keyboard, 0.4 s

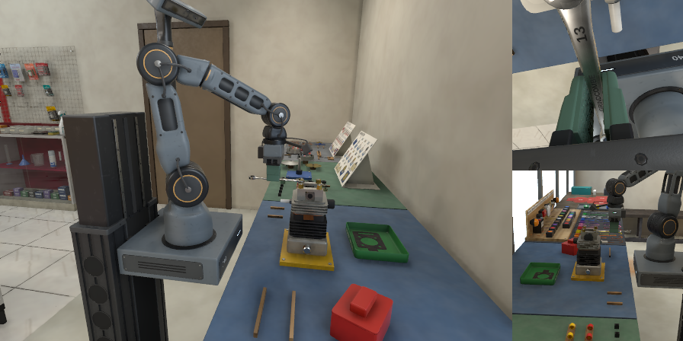R 56 232 835, -1 100 -1, -18 -2 -98, 13. Base. Camera 456, 0 25 97, 100 -1 0

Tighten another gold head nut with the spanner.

> a1 s1 x12
